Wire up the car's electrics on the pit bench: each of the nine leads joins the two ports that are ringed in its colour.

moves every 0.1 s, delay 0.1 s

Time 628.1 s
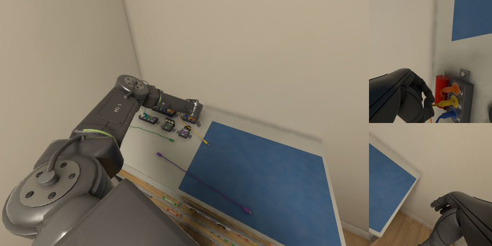C546 R624577225500600500559500581081t513490603i518589604m503590605r489590602l476588586e588563142 L507637406456577547427500431000t509463589i517460590m506463555r492465549l482466545e453561341 E537546

Lt504501501i501497501m500500504r500501504l500501503
Lt504500500i501498500r500500502
hold
Lm500500499r500500499l500499499
L498499501m500500498r500500498
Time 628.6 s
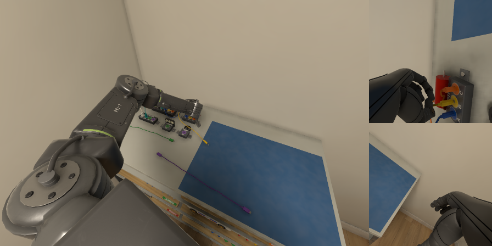C546 R624577225500600500559500581081t513490603i518589604m503590605r489590602l476588586e588563142 L507637406456577547427500431000t511463589i518458590m506463560r492466553l482467548e453561341 E537546

L495497503l500499498
L493497506t502501500m500500498r500500498
L491499507
L492503507
L494507504
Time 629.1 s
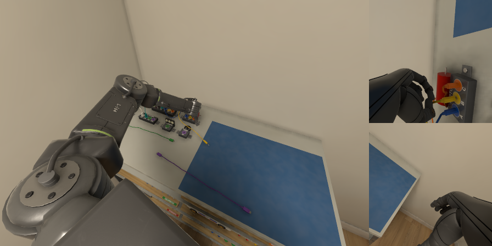C546 R624577225500600500559500581081t513490603i518589604m503590605r489590602l476588586e588563142 L505637408456577547427500431000t511464589i518458590m506463557r492466551l482466546e452561341 E537546

L497510502
L498511500e507504500
L498512501t503496498i500507497
L497512501t504493496i502509495m500500499r499499499l500500499
L497513501t504491496i502510495m500500498r500500498l500499498
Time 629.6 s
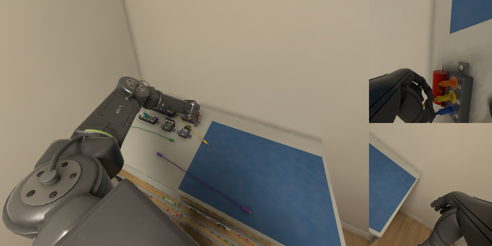C546 R624578226500600500559500581081t513490603i518589604m503590605r489590602l476588586e588564142 L504641410456577547427501431000t509464588i517460589m506463557r492465551l482466546e453563341 E537546

L497511500499500501500t506490495i503510494m500500497r500500498
Lt507490495i503508495r500499498l501499498
Lt507493498i502504498m500499498r500499498l500500498
Li501503499
Lm500499499r500499499l500500499
